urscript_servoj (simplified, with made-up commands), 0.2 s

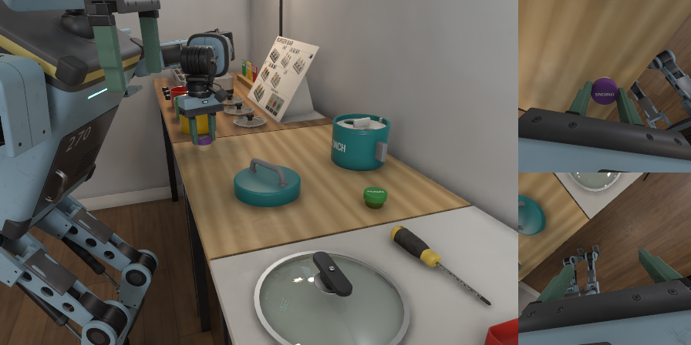R joints 23 134 35 103 137 -97 34, 402 -331 348, 0 0 -100, 0 -100 0, 110. L joints 126 43 -89 137 95 -91 45, 349 148 79, 0 0 -100, -75 -66 0, 42. Torso joints 331. Base. Camera 621 -816 438, -11 90 -43, 99 11 -2
right: servoj([0.4081, 2.3326, 0.6039, 1.8035, 2.3958, -1.6856, 0.5863])
right: rq_move(0)
left: servoj([2.1965, 0.7481, -1.5460, 2.3828, 1.6573, -1.5852, 0.7822])
left: rq_move(159)
set_torso([0.331])
set_base([0.000, 0.000, 0.0000])

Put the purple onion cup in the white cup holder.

right: servoj([0.4063, 2.3302, 0.6064, 1.8046, 2.3939, -1.6864, 0.5881])
left: servoj([2.3004, 0.7418, -1.4718, 2.3489, 1.8156, -1.6366, 0.7678])
left: rq_move(170)
